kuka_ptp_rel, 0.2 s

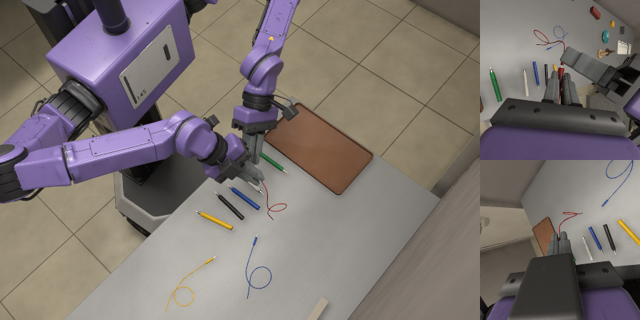R joints 147 44 51 117 -64 -56 114, 535 -114 196, 57 28 -77, -35 -77 -54, 5. L joints 116 28 82 101 -56 -56 -107, 498 -83 194, 26 -63 -73, -34 -77 54, 11. Torso joints 624. Camera 793 -459 1120, -30 35 -89, 82 57 -6

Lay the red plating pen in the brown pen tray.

R: PTP_REL {A1 0.37, A2 -0.09, A3 -0.07, A4 0.54, A5 -0.10, A6 0.05, A7 0.59}
R: GRIP(0.0)
L: GRIP(0.0)
